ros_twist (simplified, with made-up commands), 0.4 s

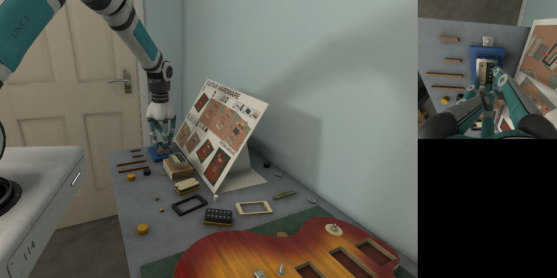R 326 524 63, 0 1 -100, 84 -54 -1, 35, tips 0 26 130, 25 -4 156, 14 21 155, -12 22 156, -27 -2 156. Camera 359 -325 428, 16 91 -39, 99 -15 4

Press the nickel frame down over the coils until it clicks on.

twist: {linear: {x: -0.001, y: 0.000, z: -0.032}, angular: {x: 0.00, y: 0.00, z: 0.00}}
gripper: {position: 0.035}
thumb: {thumb_x: 0.000, thumb_y: 0.000, thumb_z: 0.000}
index: {index_x: 0.000, index_y: 0.000, index_z: 0.000}
middle: {middle_x: 0.000, middle_y: 0.000, middle_z: 0.000}
ring: {ring_x: 0.000, ring_y: -0.003, ring_z: -0.003}
little: {little_x: 0.004, little_y: 0.000, little_z: 0.000}
